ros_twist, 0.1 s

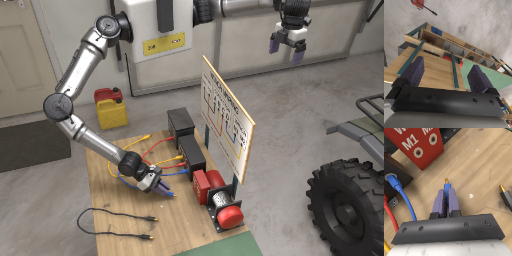R 559 -257 36, 59 52 -62, 66 -75 0, 8. L 578 225 507, 3 -2 -100, 100 5 3, 94. Base. Camera 1232 -548 1026, -63 39 -67, 51 86 1

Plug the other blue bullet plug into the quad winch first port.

right_twist: {linear: {x: -0.010, y: 0.032, z: 0.025}, angular: {x: 0.01, y: -0.03, z: 0.32}}
right_gripper: {position: 0.000}
left_twist: {linear: {x: 0.000, y: 0.000, z: 0.000}, angular: {x: 0.00, y: 0.00, z: 0.00}}
left_gripper: {position: 0.094}
cmd_vel: {linear: {x: 0.000, y: 0.000}, angular: {z: 0.00}}
